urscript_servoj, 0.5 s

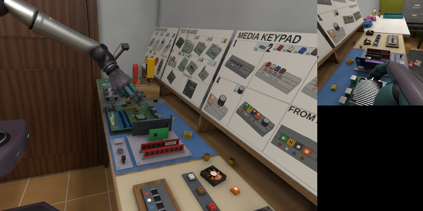R joints -43 20 -27 100 -49 56 151, 584 33 110, 61 -2 -79, -5 -100 -1, 54, tips 15 11 125, 23 80 125, 6 80 125, -10 43 56, -22 42 51. Torso joints 506. Base. Camera 404 -673 372, 34 86 -38, 94 -34 6
servoj([-0.7453, 0.3437, -0.4630, 1.7374, -0.8533, 0.9723, 2.6397])
rq_move(111)
set_thumb([0.015, 0.011, 0.125])
set_index([0.023, 0.080, 0.125])
set_middle([0.006, 0.080, 0.125])
set_ring([-0.010, 0.043, 0.056])
set_little([-0.022, 0.042, 0.051])
set_torso([0.506])
set_base([0.000, 0.000, 0.0000])

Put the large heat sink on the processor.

servoj([-0.7074, 0.4157, -0.4779, 1.7775, -0.8781, 0.8442, 2.6846])
rq_move(151)
set_thumb([0.017, 0.043, 0.119])
set_index([0.022, 0.065, 0.123])
set_middle([0.006, 0.065, 0.121])
set_ring([-0.010, 0.043, 0.055])
set_little([-0.021, 0.042, 0.051])
set_base([0.000, 0.000, 0.0003])
